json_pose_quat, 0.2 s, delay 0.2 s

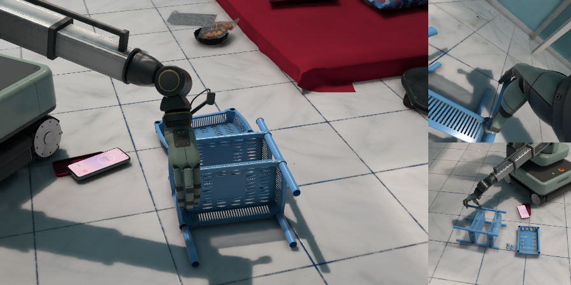R 75 -780 164, 5 4 -100, -77 -63 -7, 96, tips 16 -18 119, 21 94 127, 4 118 118, -12 108 121. Camera -938 -1420 989, 75 42 -51, 49 -87 -1
{"arm": {"position": [0.075, -0.780, 0.164], "rotation": [0.029, -0.903, 0.427, -0.016], "gripper": 0.096, "thumb": [0.016, -0.018, 0.119], "index": [0.021, 0.094, 0.127], "middle": [0.004, 0.118, 0.118], "ring": [-0.012, 0.108, 0.121]}}

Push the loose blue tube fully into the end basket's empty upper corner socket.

{"arm": {"position": [0.074, -0.781, 0.163], "rotation": [0.024, -0.904, 0.428, -0.011], "gripper": 0.086, "thumb": [0.015, 0.008, 0.124], "index": [0.021, 0.082, 0.129], "middle": [0.005, 0.098, 0.125], "ring": [-0.012, 0.100, 0.121]}}
